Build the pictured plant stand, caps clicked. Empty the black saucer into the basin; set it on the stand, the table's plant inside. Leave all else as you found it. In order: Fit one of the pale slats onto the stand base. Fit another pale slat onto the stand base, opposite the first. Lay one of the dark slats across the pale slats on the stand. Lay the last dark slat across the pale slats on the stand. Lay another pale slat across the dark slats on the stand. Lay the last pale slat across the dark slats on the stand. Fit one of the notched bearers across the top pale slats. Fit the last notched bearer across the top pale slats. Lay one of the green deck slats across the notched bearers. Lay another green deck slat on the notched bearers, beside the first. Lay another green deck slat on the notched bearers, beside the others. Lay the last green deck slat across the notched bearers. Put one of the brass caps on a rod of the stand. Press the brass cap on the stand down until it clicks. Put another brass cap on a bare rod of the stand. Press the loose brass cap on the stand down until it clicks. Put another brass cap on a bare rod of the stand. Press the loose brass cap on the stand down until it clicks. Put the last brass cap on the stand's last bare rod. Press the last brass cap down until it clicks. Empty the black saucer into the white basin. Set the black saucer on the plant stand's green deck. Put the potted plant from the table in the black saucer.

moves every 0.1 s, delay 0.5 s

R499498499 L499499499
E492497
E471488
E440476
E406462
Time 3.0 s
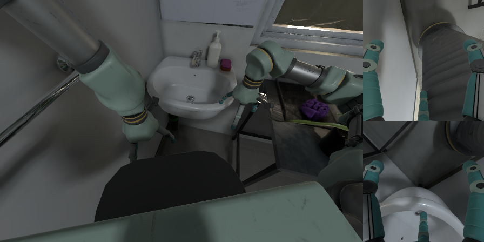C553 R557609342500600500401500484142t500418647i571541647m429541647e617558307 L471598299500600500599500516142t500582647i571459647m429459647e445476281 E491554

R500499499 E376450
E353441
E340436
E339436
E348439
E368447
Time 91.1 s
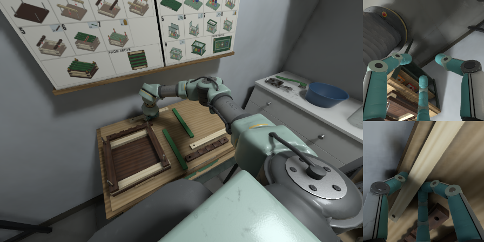C545 R452640395483594530544535417018t500461652i505502642m494502642e526567353 L377604230500600500405500470049t500533647i528483646m472484647e371550159 E466546

R482461444495500497500
R481467442495500497500
R481474440495500497500
R480483438495500497500
R481491440495500497500
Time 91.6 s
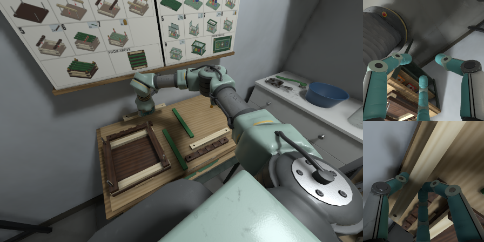C545 R448623385484595528545532416017t500462652i505502642m494502642e526556354 L377604229500600500405500470049t500533647i528483646m472484647e371550159 E466546

R485498451495500498500
R490501465
R495502481
hold
hold
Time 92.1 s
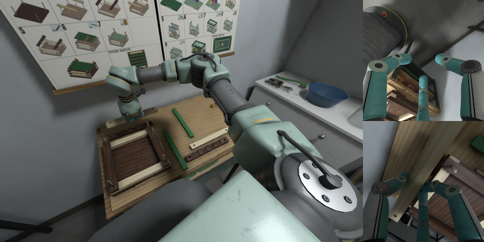C545 R440611360489597521546524414017t500462652i505502642m494502642e517546352 L377604230500600500405500470049t500533647i528483646m472484647e371550159 E466546

hold
hold
R502499499
R502500499
R503502499501500501500
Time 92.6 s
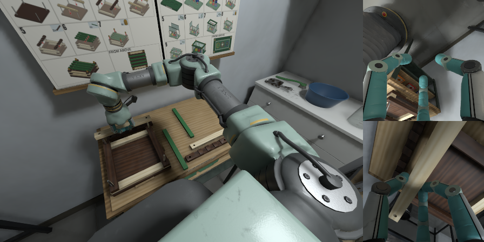C545 R435611346491598517546519414017t500462652i505502642m494502642e510546350 L377604230500600500405500470049t500533647i528483646m472484647e371549160 E466546

R503503499
R503503499502500501500
R502504499
R502504499
R501505499
R501505499
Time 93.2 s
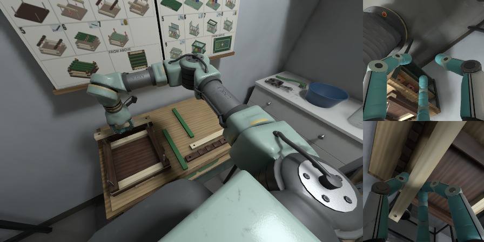C545 R435611346490598517546519414017t500462652i505502642m494502642e510546350 L377604230500600500405500470049t500533647i528483646m472484647e371550159 E466546

R501505499
R502504499
R502502499
hold
hold
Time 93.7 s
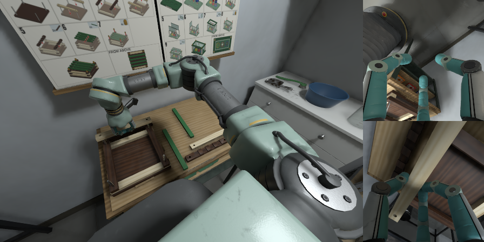C545 R436613346490598519546521414017t500462652i505502642m494502642e510548350 L377604230500600500405500470049t500533647i528483646m472484647e371550159 E466546

hold
R502506500
R502514500500500499500
R502521500
R501522499
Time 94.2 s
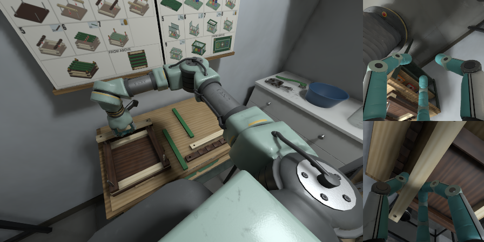C545 R435616346490598519546521414017t500462652i505502642m494502642e510549350 L377604230500600500405500470049t500533647i528483646m472484647e371550159 E466546

R501518499
R501513499
hold
R502502499
hold
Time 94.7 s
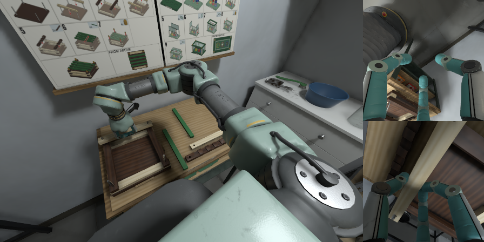C545 R436621346491598519546521414017t500462652i505502642m494502642e510552350 L377604230500600500405500470049t500533647i528483646m472484647e371550159 E466546

hold
Rt500519494i509506504m491506504
R502499500t500511494i520513505m480513505
R502493499t500502493i525515504m475515504
R504486497t500498492i527515502m474515502
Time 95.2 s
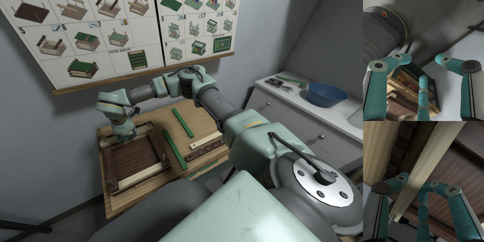C545 R435625346491598519546521414017t500462652i505502642m494502642e509555349 L377604230500600500405500470049t500533647i528483646m472484647e371550159 E466546

R507478497t500498493i516509500m485509500
R514476499500500499500t500498495i507504500m493504500
R530483502499500499500t500496502
R547490505497500498500t500497504
R561495506496500498500t500498504
R566496506496500498500
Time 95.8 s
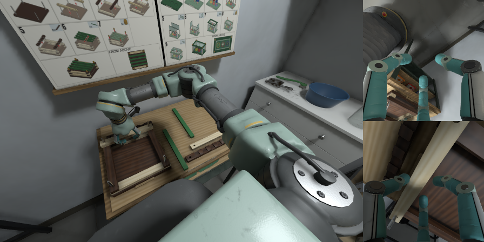C546 R436624345491598518547521414051t500464646i527516646m472516646e510554349 L377604229500600500405500470049t500533647i528483646m472484647e372550159 E466546

R568497505496500498500t500500501
R568499504
R567502504497500498500
R567504505497500498500
R567507505496500498500
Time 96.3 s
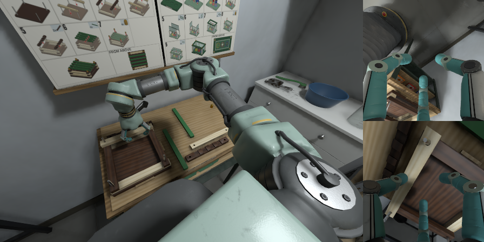C545 R449618347492598516547518414064t500460646i535520646m465520646e521550353 L377604230500600500405501470049t500533647i528483646m472484647e372549160 E466546

R567508506496500498500
R567509505496500498500
R567508505496500498500
R567508504496500498500
R567508504496500498500
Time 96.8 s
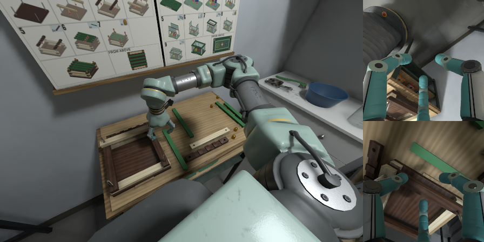C545 R476618349495599512547513413064t500460647i534520646m465520646e548550355 L377604230500600500405501470049t500533647i528483646m472484647e371550159 E466546

R566509505497500498500
R566509505497500498500
R565509505497500498500
R561509504497500498500
R546511503498500498500
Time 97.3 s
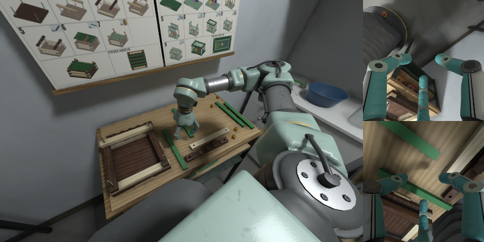C545 R504622351497600506548507412064t500460647i534520646m465520646e575551349 L377604230500600500405500470049t500533647i528483646m472484647e371550159 E466546

R529513502
R513511500499500499500
hold
hold
hold
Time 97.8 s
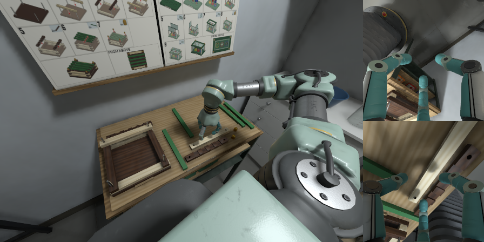C545 R531626353499600501548502412064t500460647i534520646m465520646e598553335 L377604230500600500405500470049t500533647i528483646m472484647e371549160 E466546

hold
hold
hold
hold
R499499500
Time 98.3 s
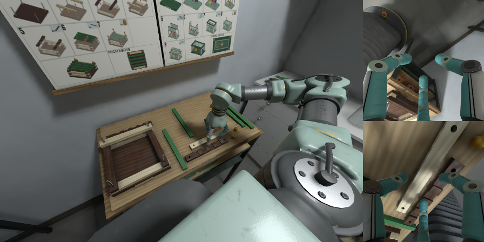C545 R538630354501600500548499412064t500460647i534520646m465520646e603554331 L376604230500600500405500470049t500533647i528483646m472484647e371549160 E466546

hold
hold
hold
R500503497t500504500i497498500m503498500
R499507496500499501500t500505500i496498500m504498500
R499510497t500505500i496498500
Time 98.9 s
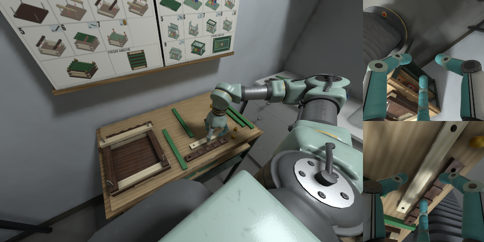C545 R538630354501600500548499412064t500460647i534520646m465520646e602554331 L376604230500600500405500470049t500533647i528483646m472484647e371549160 E466546

R500510498t500504500i496498500m504498500
R501510499t500503499i497498499
R501510499t500508498i490494497m510494497
R500509501t500502500i498499500m502499500
R499508502t500505499i494496499m506496499
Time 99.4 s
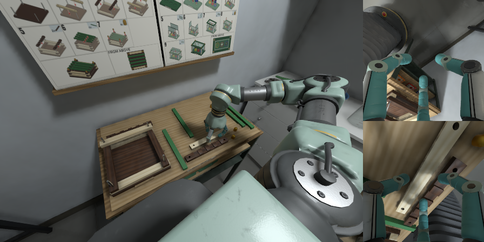C545 R538632353500600500548500412057t500464647i532518646m468518646e602555332 L377604230500600500405500470049t500533647i528483646m472484647e371549160 E466546

R499508502t500496501i504502502m496502502
R499507502i504502502
Ri506503502
hold
R500500500i501500500
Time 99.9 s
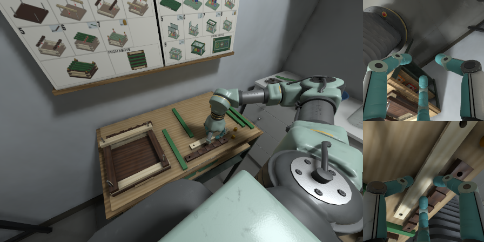C545 R537636353500600500548500412043t500470646i525515645m475515645e601556332 L377604230500600500405500470049t500533647i528483646m472484647e371549160 E466546

hold
Ri499499499
hold
Rt500508501i492495500m508496500
Rt500502500i497498499m503498499
Rt500510497i487492496m514492495
R501499499t500518492i476486488m524486488
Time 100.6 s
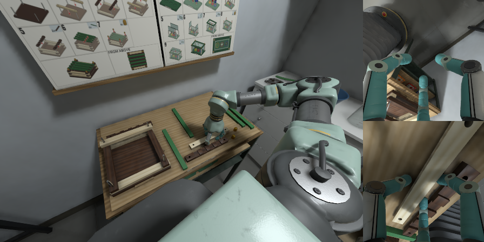C545 R537639354500600500548500412051t500467646i529517647m471517647e600557333 L377604230500600500405500470049t500533647i528483646m472484647e370549160 E466546

Rt500525489i471483483m529483483
Ri479485487m521485488
R500493499t500526488i490486493m510485493
R500484499i497485496m503485496
R494472495501500500500t500524489i497484495m502484495e499490502
R484463488i498483495m501483495
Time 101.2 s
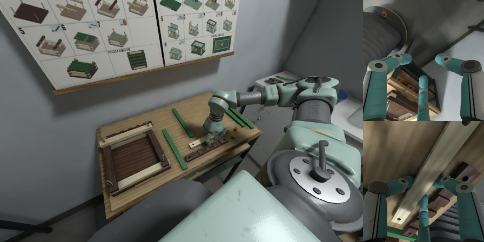C545 R537639354500600500548500413031t500473646i518512644m482512644e600557333 L377604230500600500405500470049t500533647i528483646m472484647e371549160 E466546

R472458480t500523490i500483496m500483496
R462458473501500500500t500523490i501484497m499483497
R457460470501500501500t500523490i503484497m497484497
R454462468t500523490i504484497m496484497
R453466467501500501500t500522490i506485498m494484498
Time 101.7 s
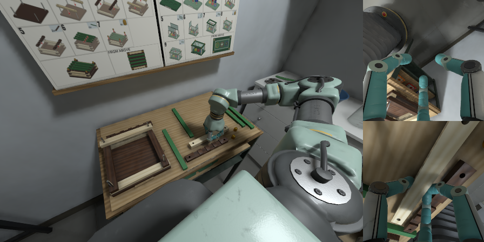C545 R537635354500600500548500412019t500473646i507511641m494511641e601556333 L377604230500600500405500470049t500533647i528483646m472484647e371549160 E466546

R451471465t500522491i508485499m492485499
R450478464501500501500t500521491i508486499
R448485463t500520492i493492494m507491494e433492527
R446492463501500501500e426493524
R446496462t500521492i491491493m509491493
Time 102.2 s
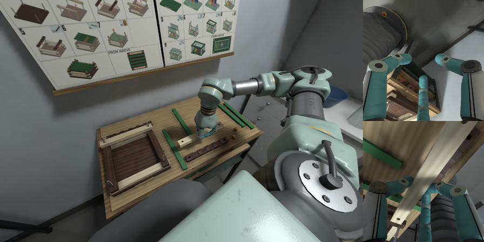C545 R522619344499600502548502412019t500472646i507510641m493510641e592551340 L377604230500600500405500470049t500533647i528483646m472484647e371549160 E466546

R445498462501500501500
R446498462501501501500
R446498462
R446498463501500502500i494490495m506490495
R447499463
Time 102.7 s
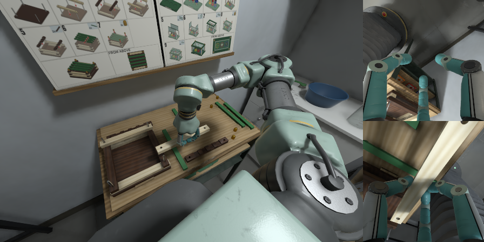C545 R500611329499600503548504412021t500472646i509510641m492510642e567547351 L377604230500600500405500470049t500533647i528483646m472484647e371550160 E466546

R449499464501500502500
R456500469501500501500t500518493m505490495
R467501477
R480502486
Ri495490496
